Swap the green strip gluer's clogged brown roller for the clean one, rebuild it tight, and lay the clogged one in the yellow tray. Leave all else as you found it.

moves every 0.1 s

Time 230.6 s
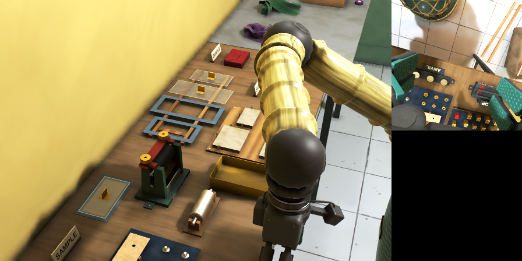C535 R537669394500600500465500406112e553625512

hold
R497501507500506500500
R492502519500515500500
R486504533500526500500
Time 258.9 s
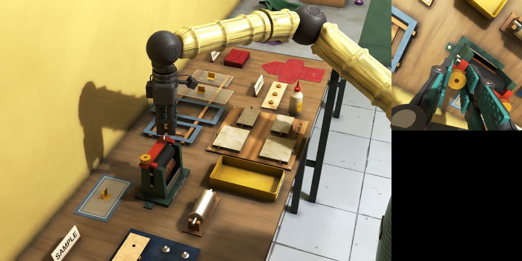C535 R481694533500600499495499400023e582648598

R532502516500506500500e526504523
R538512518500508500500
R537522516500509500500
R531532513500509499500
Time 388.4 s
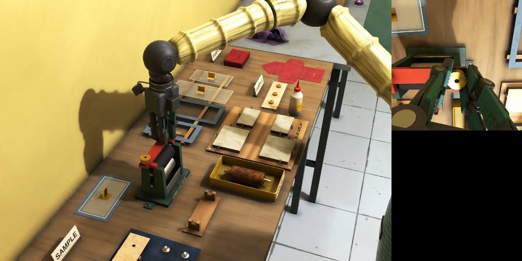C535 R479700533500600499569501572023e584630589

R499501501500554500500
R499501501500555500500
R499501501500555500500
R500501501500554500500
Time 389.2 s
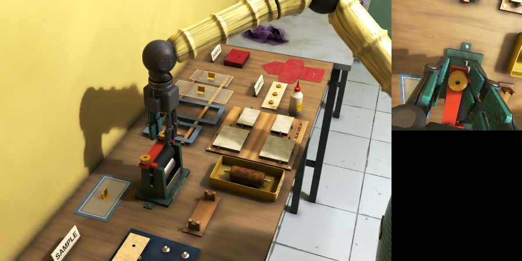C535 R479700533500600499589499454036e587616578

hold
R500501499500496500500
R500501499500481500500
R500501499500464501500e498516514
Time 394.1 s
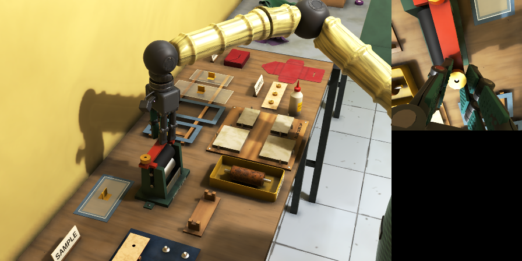C535 R479700533499600499443500582023e582641594

R499501500499550500500
R499501500500546500500
R500501500500540500500
R500501500500529500500
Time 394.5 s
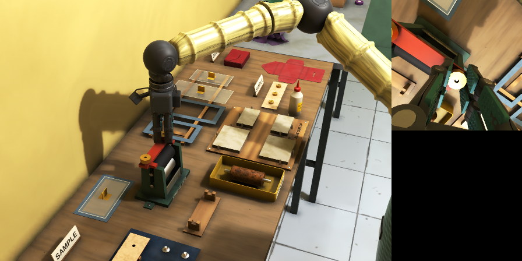C535 R479700533500600499508501600023e583636592

R500501500500521500500
R499501500500517500500
R499501500500516500500
R499501500500516500500
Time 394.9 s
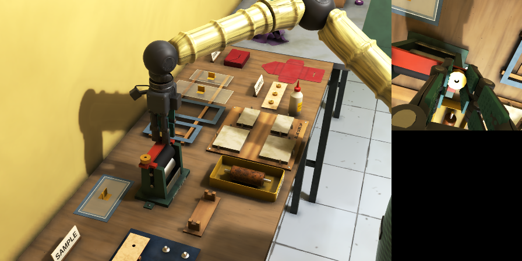C535 R479700533500600499536501593023e584633590

R499501501500516500500
R500501501500516500500
R500501501500516500500
R499501501500516500500
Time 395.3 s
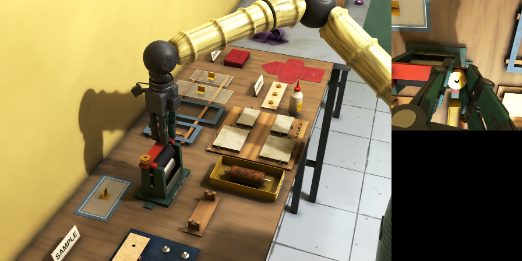C535 R479700533500600499557501582023e584631589

R499501500500516500500
R499501500500516500500
R500501501500516500500
R500501501500516500500
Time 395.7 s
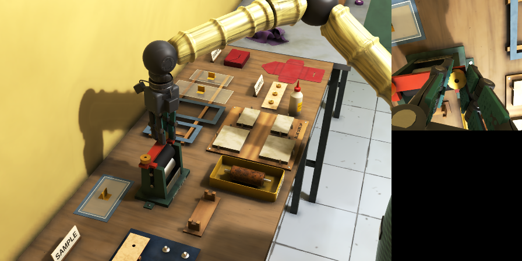C535 R479700533500600499575500566023e585629587

R500501501500516500500e501498500
R500501501500517500500
R500501500500516500500
R500501500500512500500
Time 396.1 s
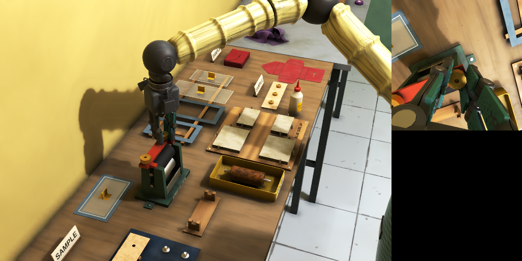C535 R479700533500600499588500547023e585627587

R500501500500508500500
R500501501500506501500
R500501501500506501500
R500501501500506500500
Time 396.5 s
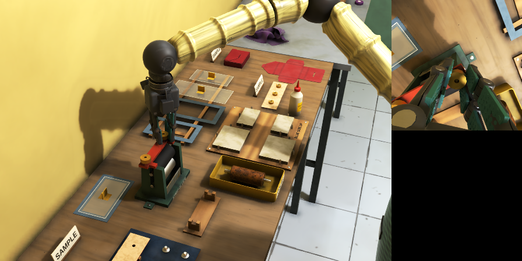C535 R479700533500600499593500538022e585626586

R500500500500500500500
hold
hold
hold
hold
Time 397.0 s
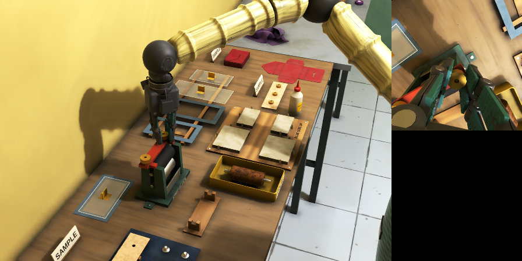C535 R479700533500600499593500537022e585626586

R500500500500504500500
R500500500500509500500
R500500500500512500500
R500500500500513500500
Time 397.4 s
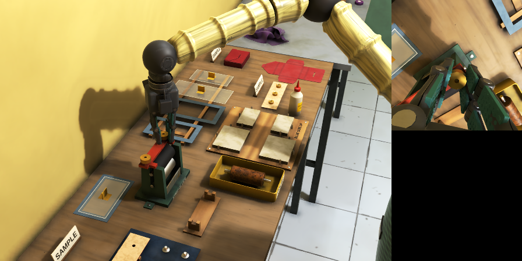C535 R479700533500600499596500528023e585625585

R500500500500514500500
R500500500500513500500
R500500500500508500500
hold
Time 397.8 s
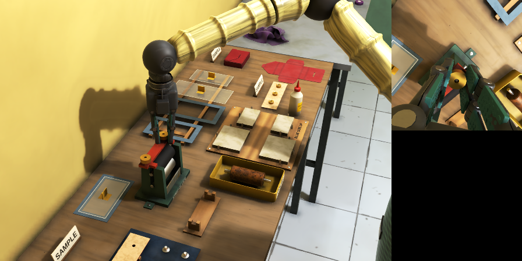C535 R479700533500600499599500513023e585624584

hold
R500500500500502500520
hold
hold
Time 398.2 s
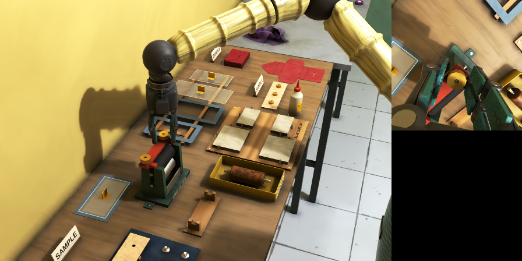C535 R479700533500600499599500511043e586623584

hold
R500498499
R500490500
R501480499500500500528
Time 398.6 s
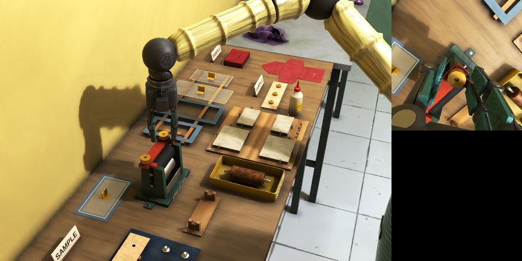C535 R479698533500600499599500511043e586623584

R508471497
R515467494
R523467491
R529468489
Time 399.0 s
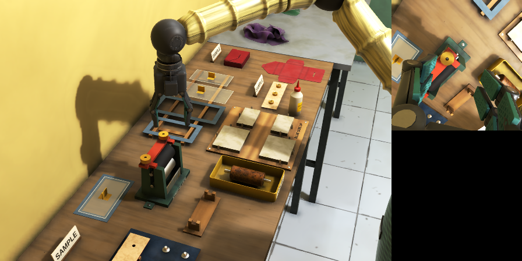C535 R486684530500600499599500511071e592616584

R531471488
R529474489501500500500
R522481491
R515486493
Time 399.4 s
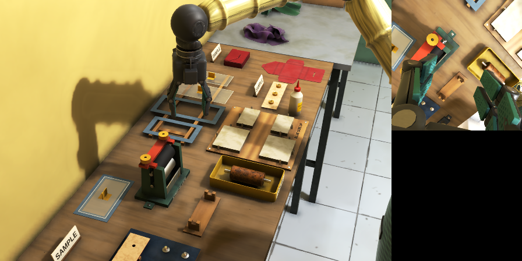C535 R498674526499600500599501511071e602609585

R507493497
R502498499
hold
hold
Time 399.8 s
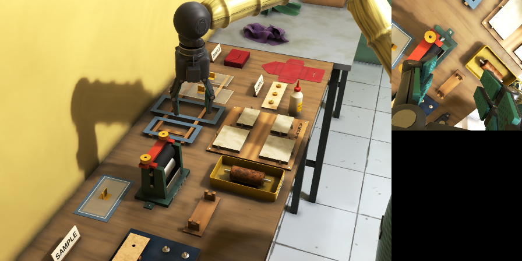C535 R499673525500600500599500511071e603608585

hold
hold
hold
hold
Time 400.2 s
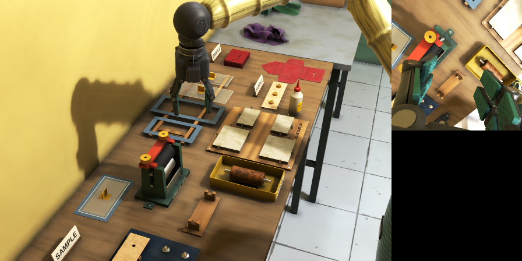C535 R499673525500600500599500511071e603608585

done
